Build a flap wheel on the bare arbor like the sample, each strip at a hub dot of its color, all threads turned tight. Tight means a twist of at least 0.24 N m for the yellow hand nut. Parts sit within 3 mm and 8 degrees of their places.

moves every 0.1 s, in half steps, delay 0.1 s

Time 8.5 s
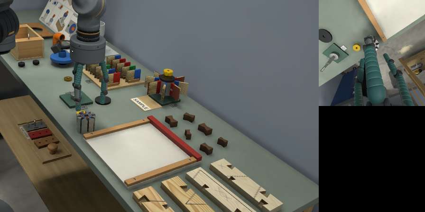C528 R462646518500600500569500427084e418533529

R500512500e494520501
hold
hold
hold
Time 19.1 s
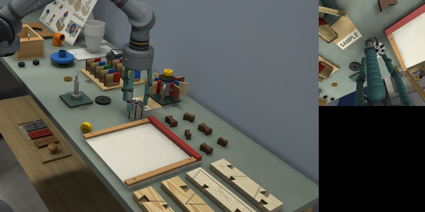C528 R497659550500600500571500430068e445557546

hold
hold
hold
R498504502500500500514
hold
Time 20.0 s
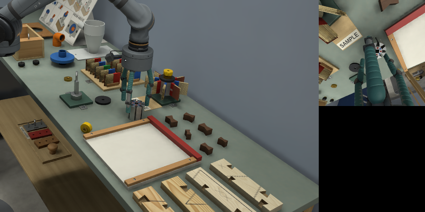C528 R497660550501600500571499430082e445557547

R513504488500486502500
R514506486500484500500
R513506488500484498467
R507504493500490500500
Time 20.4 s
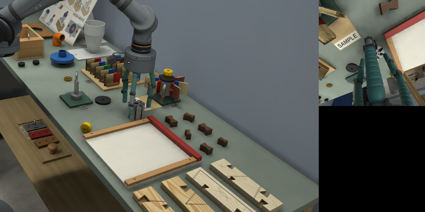C528 R499661548500600500577500436082e447559545

R504502497
hold
hold
hold
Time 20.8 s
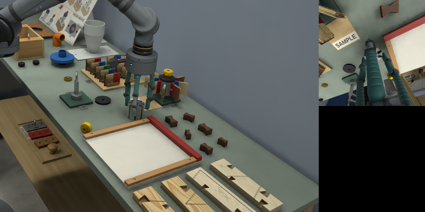C528 R500662547500600500579500439062e448560545

hold
hold
R500500500500500498491
hold
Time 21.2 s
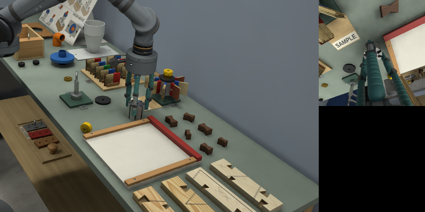C528 R500662547500600500579500439057e448560545

R502500500500500500500
hold
hold
hold
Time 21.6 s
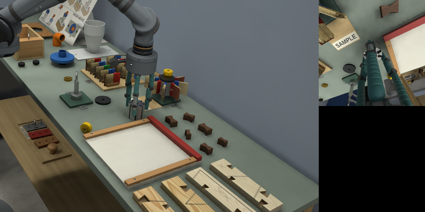C528 R500662547500600500579500439057e448560545

R498476500
R496448501500498500500
R488414504500490500500
R477394507500482500500
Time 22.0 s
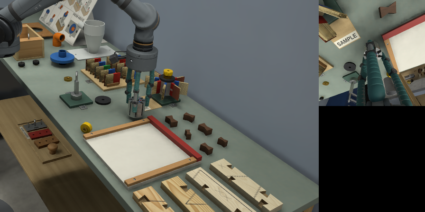C528 R500657547500600500580500440057e446558544

R452392516500474500500
R426406524500470502500
R405432531500466502500
R390458537500466502500
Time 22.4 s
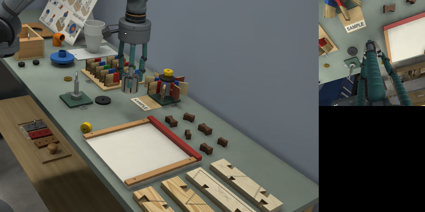C528 R491635550501600500589499454057e433546545

R382480540500466502500
R380492540499466504500
R380498538499466504500
R386500537501470504500
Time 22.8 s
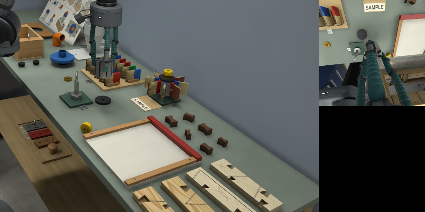C528 R467629557502600500598498478057e411535547

R409500530501476504500
R438500520501484504500
R469502510
R488502504500498502500
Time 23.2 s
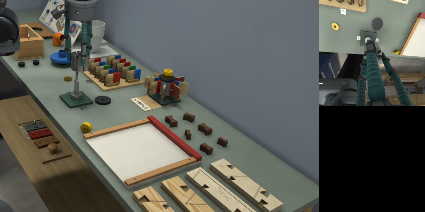C528 R447629563501600500600499496057e395533547

hold
hold
R500504500
R498510502500502500500
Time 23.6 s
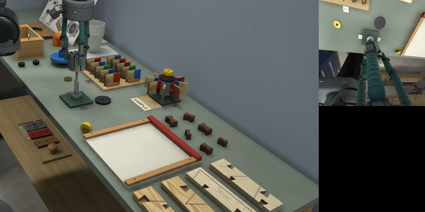C528 R446630564500600500600500497057e394533547

R498516502
R498522500
R500534500
R500544500
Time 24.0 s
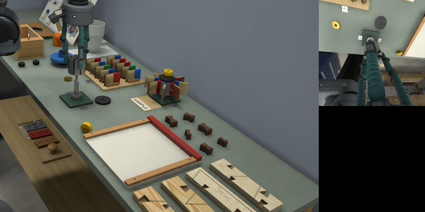C528 R446634564500600500600500496057e395533548

R500542500
R500536500
R498538500
R498546500
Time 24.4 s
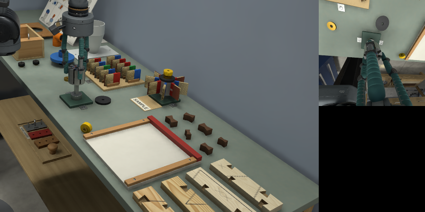C528 R446643564500600500600500496057e401533549

R498544500
R498536500
R498526500
R498518500
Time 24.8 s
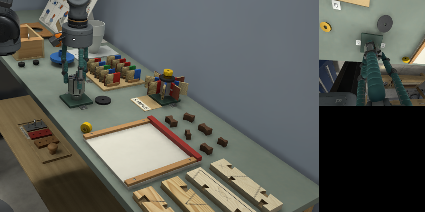C528 R446653564500600500600500496057e407535552

R498508500
hold
hold
R498502500500500500510
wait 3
